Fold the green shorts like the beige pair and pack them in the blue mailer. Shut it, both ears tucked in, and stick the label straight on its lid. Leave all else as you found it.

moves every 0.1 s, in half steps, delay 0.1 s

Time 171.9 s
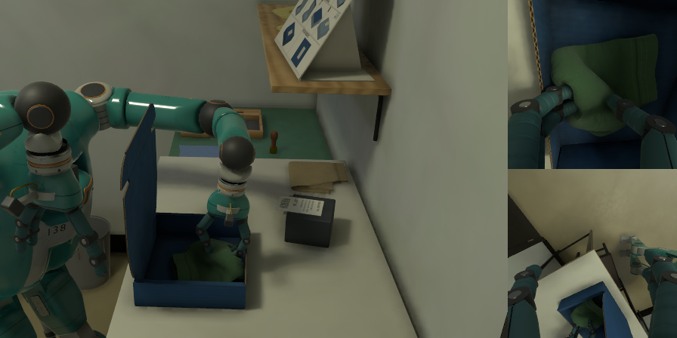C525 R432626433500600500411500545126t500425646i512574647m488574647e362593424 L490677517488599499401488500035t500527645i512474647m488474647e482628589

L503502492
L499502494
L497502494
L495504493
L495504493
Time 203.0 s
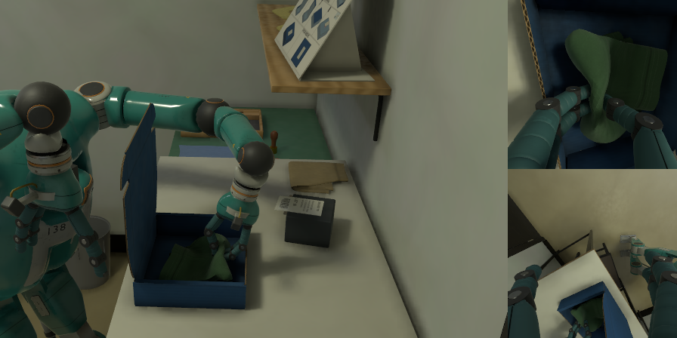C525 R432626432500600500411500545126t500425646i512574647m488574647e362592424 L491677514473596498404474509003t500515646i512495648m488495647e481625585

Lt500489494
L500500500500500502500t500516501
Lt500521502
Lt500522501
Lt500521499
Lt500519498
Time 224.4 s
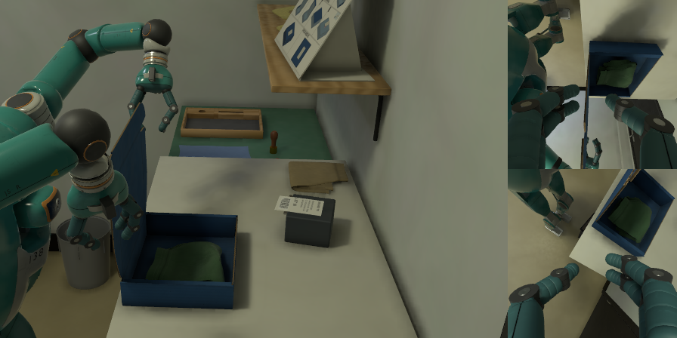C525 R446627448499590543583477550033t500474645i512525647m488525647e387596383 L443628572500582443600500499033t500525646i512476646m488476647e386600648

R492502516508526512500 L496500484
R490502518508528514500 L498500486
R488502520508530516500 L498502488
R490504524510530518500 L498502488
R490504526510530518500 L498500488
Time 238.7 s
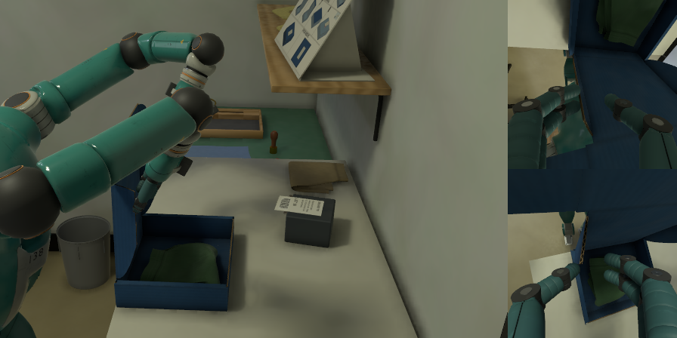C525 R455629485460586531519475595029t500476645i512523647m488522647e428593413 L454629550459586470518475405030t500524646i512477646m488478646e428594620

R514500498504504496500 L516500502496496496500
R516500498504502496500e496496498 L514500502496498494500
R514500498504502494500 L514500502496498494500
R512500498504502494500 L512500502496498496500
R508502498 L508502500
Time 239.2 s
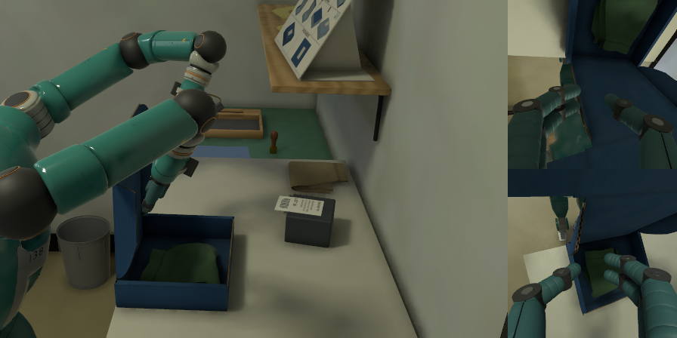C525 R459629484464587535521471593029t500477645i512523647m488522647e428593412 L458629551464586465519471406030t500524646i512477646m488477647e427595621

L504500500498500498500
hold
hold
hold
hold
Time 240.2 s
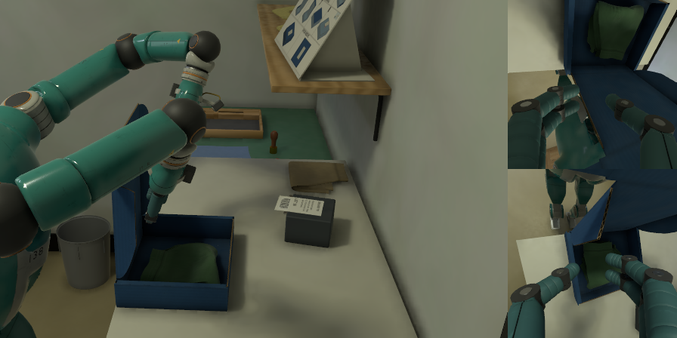C525 R460631479473587541510460591032t500475646i512525647m488524647e424595406 L459631554473587460511461409033t500526646i512476646m488476647e423596626

R502512476514488482500 L500510516488508482500
R500510478514488480500 L500510518488508482500
R500508480514490480500 L498510516488506480500
R500508482512490482500 L498508514486506480500
R498508486512488482500 L498508514486508480500
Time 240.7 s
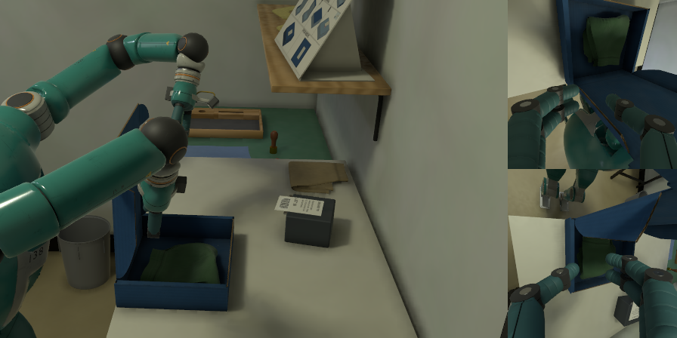C525 R460634473484585550492448585033t500475646i512525647m488524647e416599396 L459634558486586451496450414033t500526646i512475646m488476647e415600635

R498508488514488480500 L498508514488508482500
R496508488514488482500 L496506512488506482500
R494506488514488482500 L494506512488506480500
R490506488514488482500 L492506514488506480500
R488506490514488480500 L488506512488508480500
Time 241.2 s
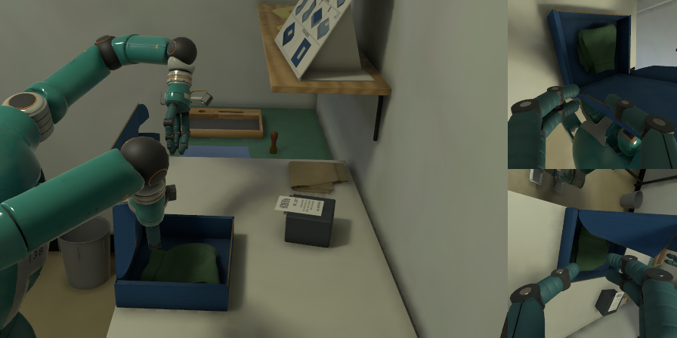C525 R459636470494580560470441575033t500475646i512525647m488524647e406603388 L458636562499580440478441422033t500526646i512475646m488476647e402602644

R486504490514490480500 L488506512488508482500
R486504490514490482500 L488506512488506482500
R484506492514488482500 L486506510488506480500
R482506494514488482500 L484506508488508480500
R484504492514488482500 L484506506488508482500
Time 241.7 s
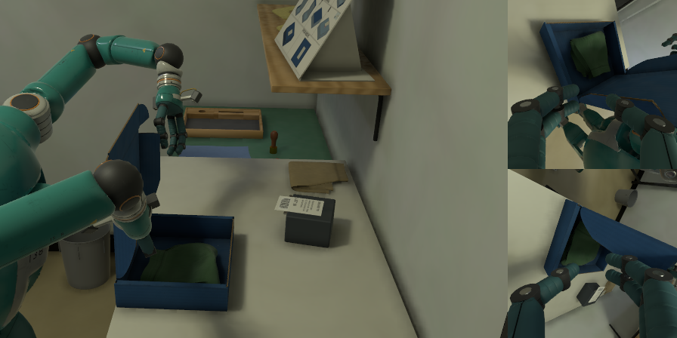C525 R455637468501572570451439563033t500475646i512525647m488524647e395605383 L454637564509572431462438431033t500526646i512475646m488476647e390603649

R484504494514488480500 L484506506488508482500
R482504496514488480500 L484504506488506480500
R480502498514488480500 L484504504486506480500
R480502500516488480500 L482504502486508478500
R476504502518486478500 L478504500486510476500
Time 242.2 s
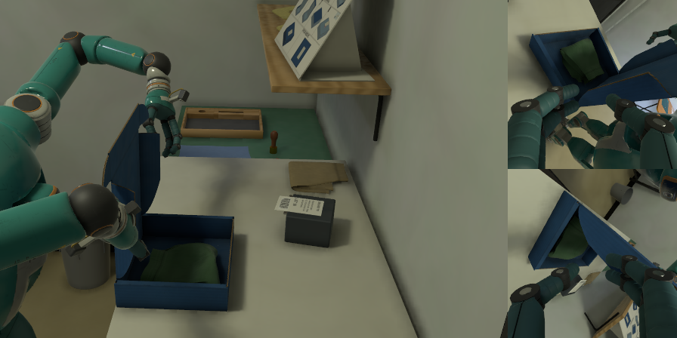C525 R450638467505561579433443548033t500475646i512525647m488524647e385604380 L450638565517560422446439442033t500526646i512475646m488476647e377602650

R474504502518484476500 L474504498484510476500e456502502
R474502504516486476500 L474502498484510476500
R476502506514488480500 L476502498486508478500
R480500508510490486500 L480502496490506482500
R486502510506494492500 L482502494492506488500
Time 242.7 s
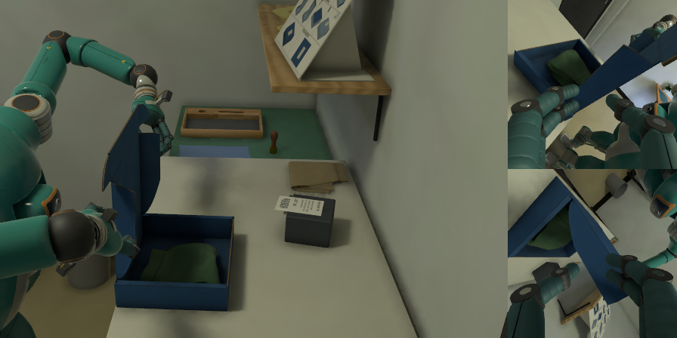C525 R443638469506549587418452532033t500475646i512525647m488524647e376603379 L443639564521545413430445455033t500526646i512475646m488476647e367602651

R490500516504496496500 L488502490496504494500
R492500524 L492502482
R494502532500500500500 L496500474
R496502534 L498500470
R498500522 L498500478
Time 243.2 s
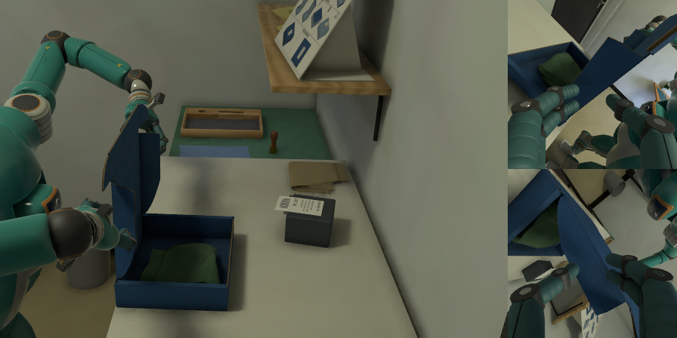C525 R441638476506547588417454530033t500475646i512525647m488524647e379603379 L441639558521543412427447457033t500526646i512475646m488476647e368602651

hold
hold
R498500500
hold
R496498504 L500500494
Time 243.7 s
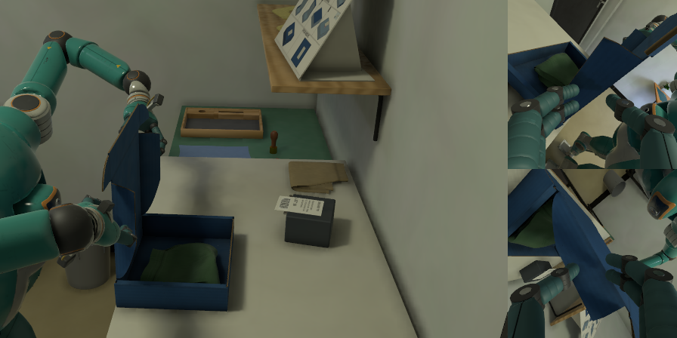C525 R441638477506547588417453530033t500475646i512525647m488524647e379603379 L441639558521543412427447457033t500526646i512475646m488476647e368602651

R492496508 L498498488
R492496510 L496498486500500498500
R494496512 L496500486
R496498516 L498500484
R498500518 L500500484
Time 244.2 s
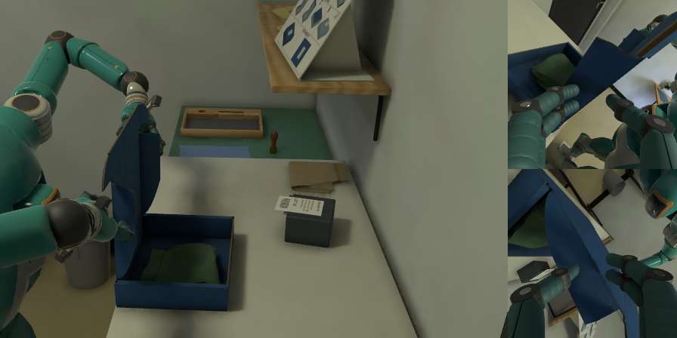C525 R439637480506547588417453530033t500475646i512525647m488524647e380603379 L440638554521543412427447457033t500526646i512475646m488476647e370602651

R502500514 L502500482
R504500510 L502500482
R508500506502502504500 L502500488498500502500
R512502504502504506500 L506500492498500504500
R516504502500506510500 L514502496498498508500
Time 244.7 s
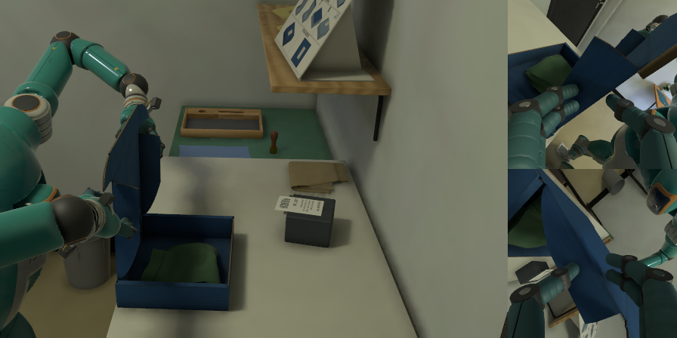C525 R441637482506547588418451531033t500475645i512525647m488524647e383604380 L441638550521542412428446457034t500526646i512475646m488476647e374602651

R522504502500506514500 L520504498498496512500i500502501
R526502502500506516500 L524504498496496516500
R526504502502508518500t500499500 L526506500496496518500
R526504502502508516500 L528506500496494518500i500501500
R524504502500508516500 L528506498496494518500
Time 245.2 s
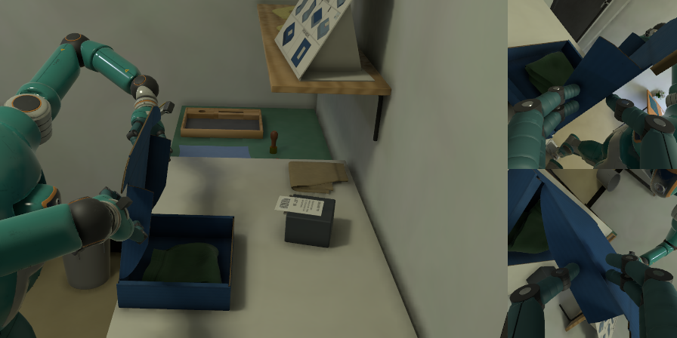C525 R448638483505547588429439536033t500474645i512525647m488525647e390605381 L447640550518542411439434456033t500526646i512476647m488476647e381604650

R522506502500508516500 L526506498496496516500
R522508502500506516500 L522508500498498516500i500499500
R522508500500506514500 L522508500498498516500
R522508500500506514500 L522510498496496514500t500499500
R520508502502508514500t500500501 L522510498496496514500i500499500
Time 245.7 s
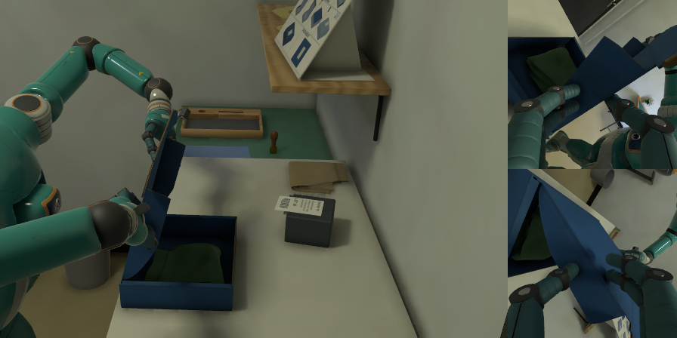C525 R454640483504547588441430540034t500474645i512525647m488525647e395606383 L453642550515542411451425456033t500526646i512476647m488476647e389605649

R518510502502508514500 L520510498498498514500
R518510502500506514500 L520510500498498514500i500499500
R518508502500504512500t500501500m500498500 L518510500498498514500
R518508502500504512500 L516508498498498512500t500499499
R516510500500506512500 L516508498500498512500
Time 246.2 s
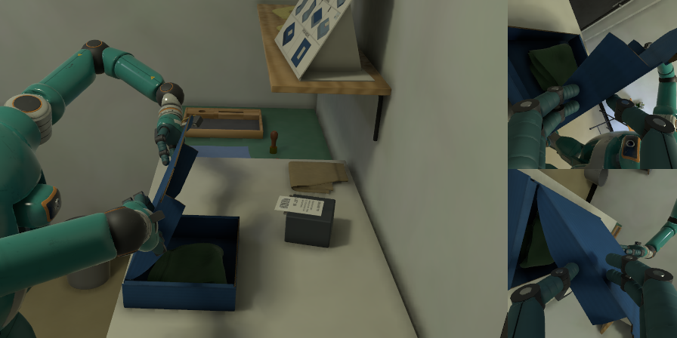C525 R458642483503547588453423542034t500474646i512525647m488525647e400607384 L458644550511542410462418457034t500526646i512475647m488476647e395607648

R514510500500506510500 L516510498500498510500t500499499
R512510502500504510500 L514510500498498510500
R512510502500504508500 L512510500498498510500t500499500
R512508502500504508500t500501499m500497499 L512510500498500508500
R512508500500504508500 L512510500500500508500
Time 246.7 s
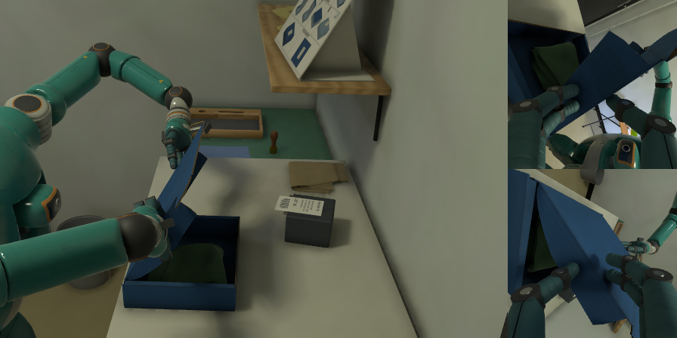C525 R462645483502547588462419544033t500474646i512525647m488525647e403608385 L462647550508542410471414457033t500526645i512475647m488476647e399609647

R510508500500504508500e510512504 L512510498500498508500
R506506500
L502502500500500502500t500498500
L500500500
hold
R502500502500500502500 Lt500499500
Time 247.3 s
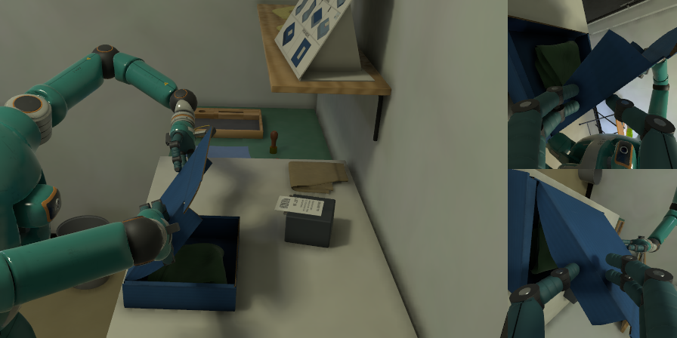C525 R463646483502547588465418545033t500475645i512525647m488524646e404610385 L463648550507542410474413457033t500525645i512475647m488476647e401610646

R506504502500502504500t500500501 L506504498500500502500i500501500
R510508502500502508500m500499500 L510508498498498504500
R512510502502504510500e512514504 L512512498498498506500
R514510504502504510500e512518502 L512512498500498506500
R514512504500504510500e514516504 L512512498500498506500
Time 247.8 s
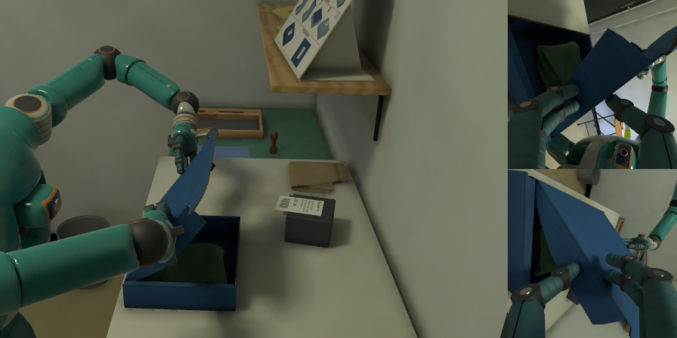C525 R465647483502547588471416545033t500475646i512525647m488524646e406612386 L466649549507542410478412457033t500525645i512475647m488476647e403611646

R512514504500504512500e514518504 L512514498500498506500
R514510502500506512500e514514506 L512512498498500506500
R514516502500506512500e512514506 L512516498498500508500e518502494
R516518502500506512500t500500499e514516506 L514518498500500510500t500501500
R514518502500506512500e514518506 L516516498500498510500
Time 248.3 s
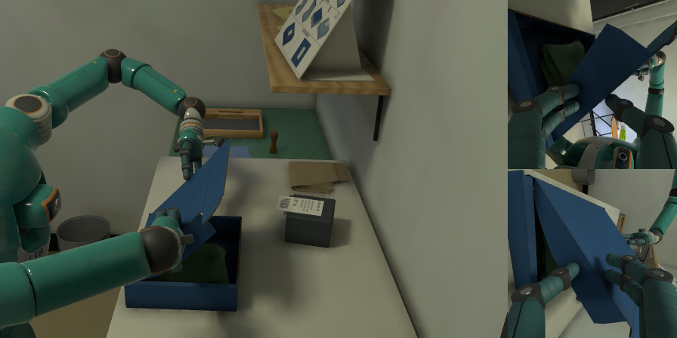C525 R469651483501547588483413546033t500475646i512525647m488524646e410616387 L469653549505542409484411458032t500525645i512475647m488475647e408612644

R514520502500506512500m500500501 L514518498500498512500
R514518500500506512500t500499500 L514518498500500512500
R512518500500506510500 L514518498498500512500
R512520502500504508500m500499500e506520502 L512520498498500510500
R510520502500502506500m500499499e506522502 L510520498500498506500
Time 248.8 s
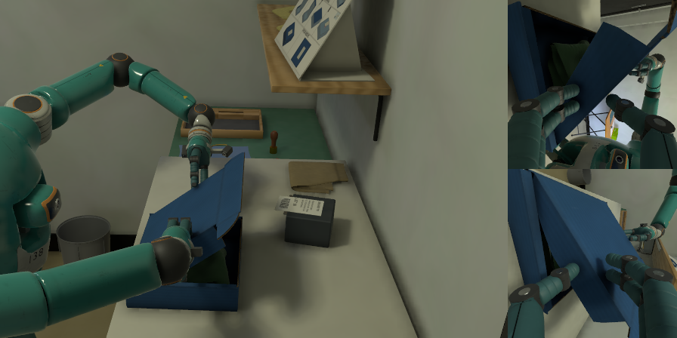C525 R473656483501547588495412547033t500474645i512525647m488525647e413621388 L472658549501542409494409458033t500526645i512476647m488476646e413615641

R508520500500502504500e506520502 L508520498500498504500
R508520500500502504500e506520502 L506520498500500504500
R508516500500502504500e504518502 L506516498500500504500
R506514502t500500501e504516502 L506514498m500499501
R504516502500502502500e504518502 L504516498500500502500
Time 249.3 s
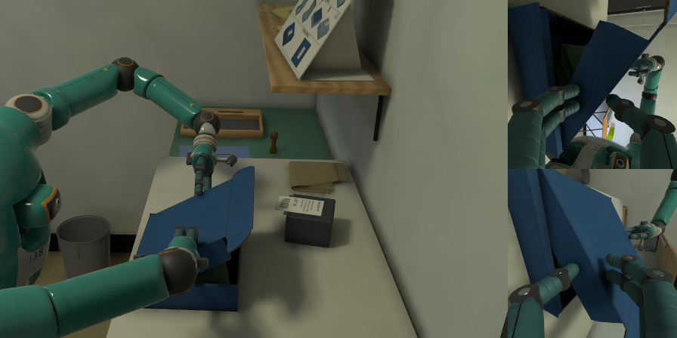C525 R475661483500547588499412547034t500474645i512525647m488525647e414626389 L474663549499542409498409458033t500526645i512476647m488476646e415617640

R504518500e502518500 L504518500
R504512500e500514500 L502512500
L502508500
Lt500499500
R500502502 L500502498
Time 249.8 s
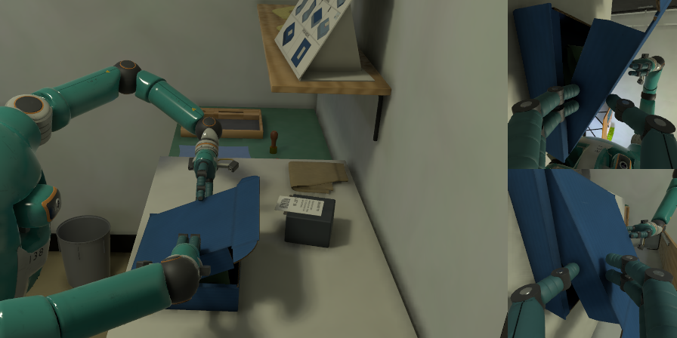C525 R476664483500547588501412547033t500474646i512525647m488524647e415629389 L475666549499542409499409458034t500526645i512476647m488475647e416618639

hold
hold
L496496510500498500500
L494490518502496498500m500501500
L494486522504494498500
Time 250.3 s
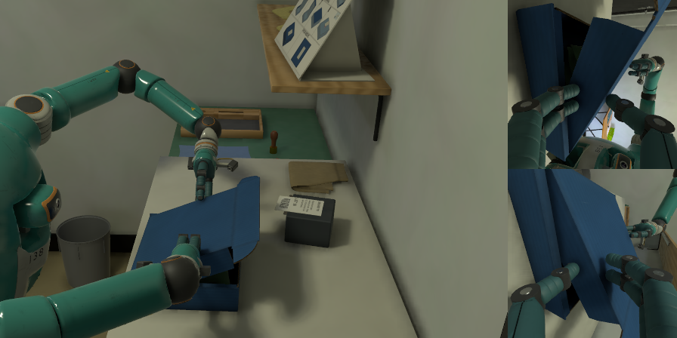C525 R476664484500547588501412547033t500474646i512525647m488524646e415629389 L475665551501543410499410457033t500526646i512476647m488475647e414617641

Rt500499500 L496482520504494496500
L500480516506492496500
L502474514508492494500
L504468512510490494500
Rt500500499 L508464512510488492500
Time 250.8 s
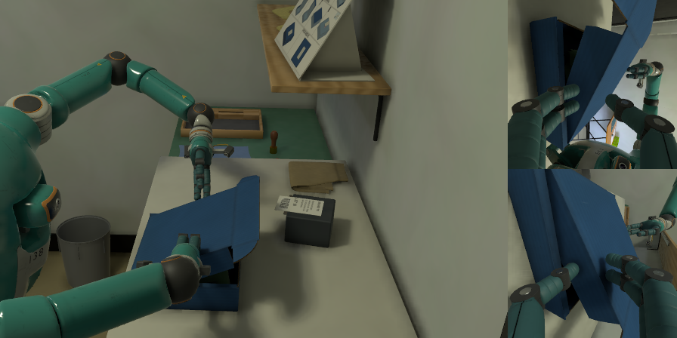C525 R476664484500547588500412547034t500474646i512525647m488524646e415629389 L475659555510549413499413451033t500525646i512476647m488476647e408612644

L512464510510488492500
L514466506512488492500
Rm500500501 L518470504512486492500
L522474502512486490500
Rt500500501 L530478502512486490500
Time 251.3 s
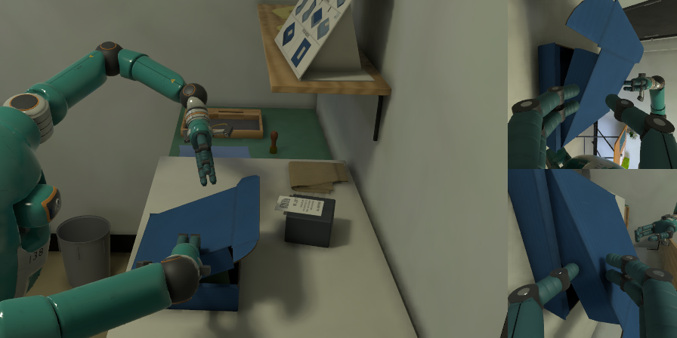C525 R476664484500547588500412547034t500474645i512525647m488525647e415629389 L480650557525556421498419442033t500525646i512476647m488476647e404606644

Rm500499500 L534480500512486490500
Rm500499499 L538482500512486492500
L538484500510488492500e516480484
L538488502508490494500
L536492502506494496500
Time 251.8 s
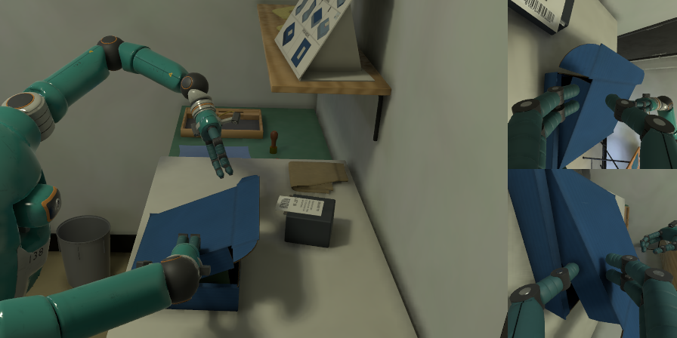C525 R476664484500547588500412547034t500474646i512525647m488525647e415628389 L490646558538561431500425434033t500525646i512476647m488476647e408601641

L532498500
L530500500
L528506500500498500500
Rt500501500 L526510500
L524512500
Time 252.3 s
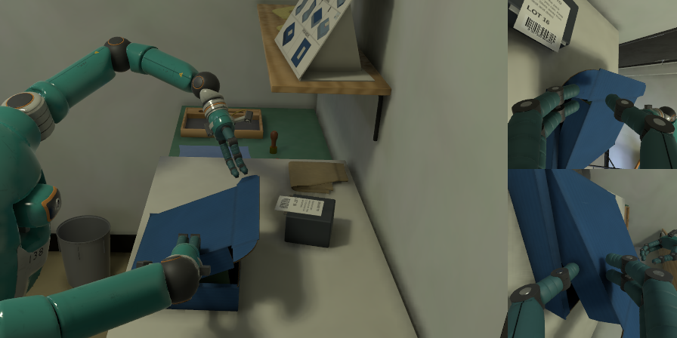C525 R476664484500547588501412547034t500474646i512525647m488525647e415629389 L498646558539562432500426433033t500525646i512476647m488476647e412602638

L522510500
L514506500
Rm500498500
Rm500498499
Lm500499499
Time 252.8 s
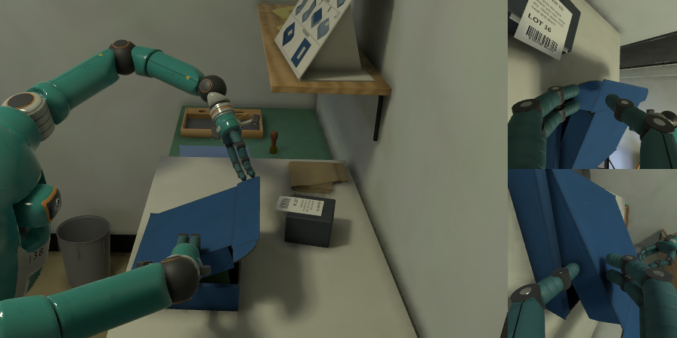C525 R476664484500547588500412547033t500475646i512525647m488525647e415629389 L501648558539562432500426433032t500525646i512476647m488476647e416603636

R500500498
R496496490500502500500
R494490482498502498500e484498488 Lm500499500
R494488480496502498500t500499500m500500501e482500488 Li500499500
R496486482496502500500 Lm500500501
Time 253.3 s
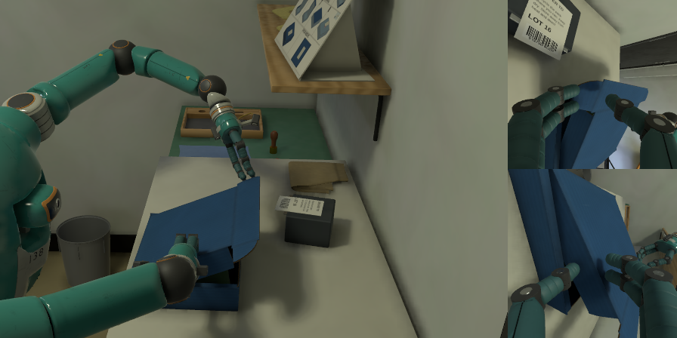C525 R475663480502548587500413548032t500475646i512525647m488524646e412628387 L501648558540562432500426433033t500525646i512476647m488475646e416603636

R500480484496504498500m500501501
R502478486494504498500
R506470488492506498500
R508466490492506496500
R510466490492506496500
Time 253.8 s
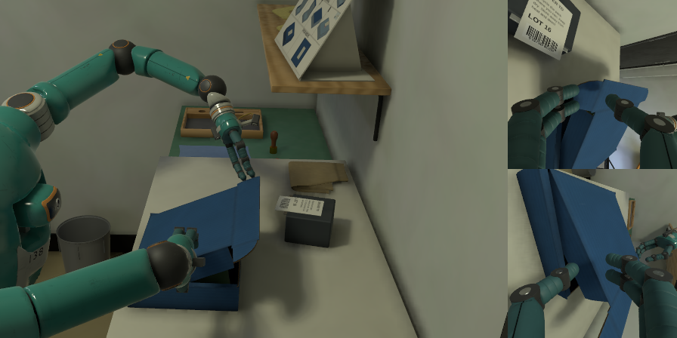C525 R475656477506553585501415553033t500474646i512525647m488524647e410624386 L501648558540562432500426433033t500525646i512475647m488476647e416603636

R512466492490506496500
R516468496488508496500
R520472498488508496500 Lm500499500
R526476498490508496500
R532476498490510496500
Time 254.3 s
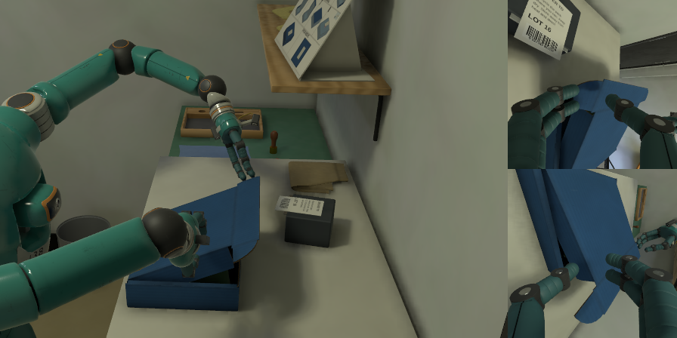C525 R481647475515561578502421562033t500474646i512525647m488524647e411617388 L501648558540562432500426433033t500525646i512475647m488476647e416603636

R534478500488508496500
R536482502490506496500
R536488502492506496500
R534494500
R530498500498502498500e518496514 Lm500499500
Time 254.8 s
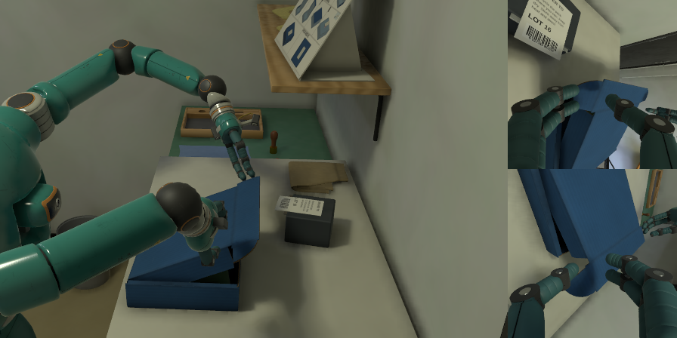C525 R491643475521567571504427568034t500474646i512525647m488524647e417615392 L501648558540562432500426433033t500525646i512475647m488476647e416603636

R528502500e516496514
R526504500
R524506500
R524514500
R522510500
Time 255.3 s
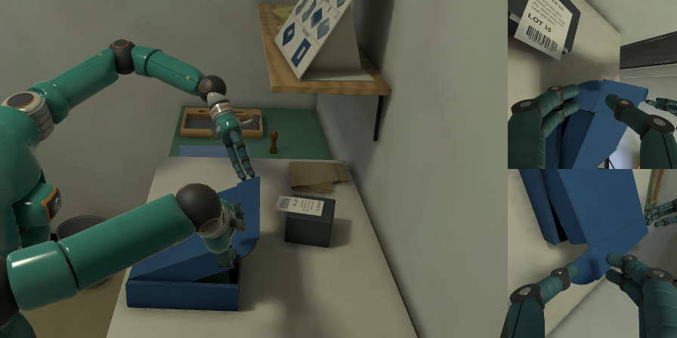C525 R497644475522567571503427568033t500474646i512525647m488524647e420616395 L501648558540562432500426433033t500525646i512475647m488475646e416603636

R514506500
hold
Lm500500501
Lm500501500
L502502500
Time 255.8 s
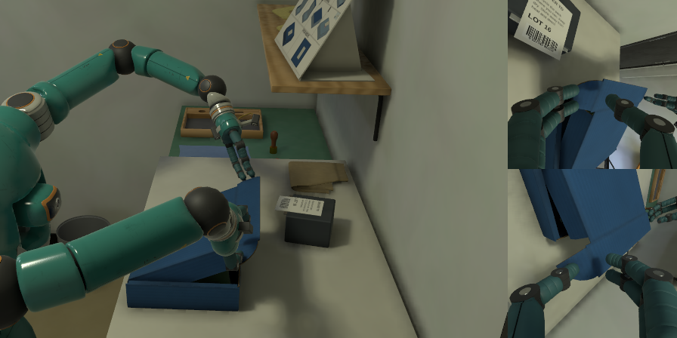C525 R499645475522567571503427568033t500474646i512525647m488524647e422617397 L501648558540562432500426433033t500525646i512475647m488475647e416603636

R502506500500500502500 L504506500500500502500
R506512500500500506500 L508510500
R508516500500500506500 L510514500500502504500m500499500
R508516500500500506500 L510514500500502504500
R508516500500500506500 L508514500500500504500
